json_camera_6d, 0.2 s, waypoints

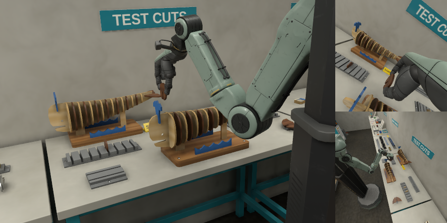R -16 -89 1087, -5 94 34, -42 -33 84, 27, tips 20 24 148, 19 87 150, 8 54 76, -13 51 68. Base. Camera 1307, -5 -95 -31
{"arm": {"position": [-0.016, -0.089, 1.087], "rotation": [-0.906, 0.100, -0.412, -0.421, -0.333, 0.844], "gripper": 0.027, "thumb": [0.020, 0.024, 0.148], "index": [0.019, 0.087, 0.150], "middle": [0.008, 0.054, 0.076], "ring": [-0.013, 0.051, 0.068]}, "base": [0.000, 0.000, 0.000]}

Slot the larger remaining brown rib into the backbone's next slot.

{"arm": {"position": [0.039, -0.093, 1.095], "rotation": [-0.907, 0.105, -0.408, -0.419, -0.327, 0.847], "gripper": 0.012, "thumb": [0.022, 0.049, 0.142], "index": [0.023, 0.062, 0.144], "middle": [0.008, 0.053, 0.076], "ring": [-0.013, 0.051, 0.067]}, "base": [0.000, 0.000, 0.000]}
